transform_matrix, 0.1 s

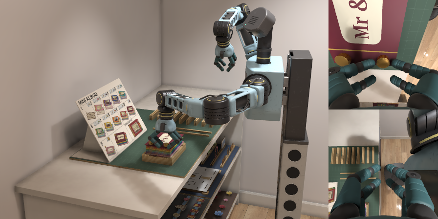R 223 -100 1178, -7 -47 -88, -99 15 0, 11, tips 19 -13 130, 19 14 131, -19 14 131, -19 -14 131. L 435 298 902, 1 10 -100, -99 10 0, 28, tips 19 22 109, 19 -22 109, -19 -22 109, -19 21 109. Base. Camera 57 2023 1669, 20 -93 -32, -98 -21 0
right matrix: -0.133 -0.988 -0.072 0.223 -0.868 0.152 -0.473 -0.100 0.478 0.000 -0.878 1.178; gripper: 0.011; thumb: 0.019 -0.013 0.130; index: 0.019 0.014 0.131; middle: -0.019 0.014 0.131; ring: -0.019 -0.014 0.131
left matrix: -0.104 -0.995 0.010 0.435 -0.990 0.104 0.098 0.298 -0.098 0.000 -0.995 0.902; gripper: 0.028; thumb: 0.019 0.022 0.109; index: 0.019 -0.022 0.109; middle: -0.019 -0.022 0.109; ring: -0.019 0.021 0.109
base: 0.000 0.000 0.000

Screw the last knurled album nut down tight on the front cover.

right matrix: -0.133 -0.989 -0.071 0.223 -0.869 0.150 -0.472 -0.100 0.478 -0.001 -0.879 1.178; middle: -0.019 0.013 0.131; ring: -0.019 -0.013 0.131
left matrix: 0.489 -0.871 -0.049 0.423 -0.867 -0.492 0.084 0.295 -0.097 0.002 -0.995 0.902; thumb: 0.019 0.023 0.109; ring: -0.019 0.022 0.109
